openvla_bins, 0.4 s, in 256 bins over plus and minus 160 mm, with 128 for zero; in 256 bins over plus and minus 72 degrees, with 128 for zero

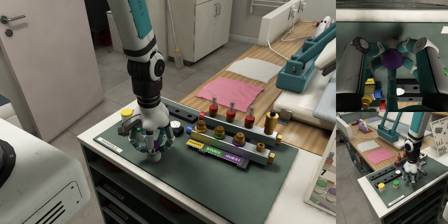R -43 98 718, 3 83 56, 2 -56 83, 36, tips 0 -26 146, 25 -8 146, 16 21 146, -15 21 146, -25 -8 146. Base. Camera 538, -3 -83 -56

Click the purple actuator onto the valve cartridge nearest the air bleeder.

128 127 127 128 128 128 33 128 126 129 132 127 131 130 131 131 126 131 131 125 127 131 128 128 128
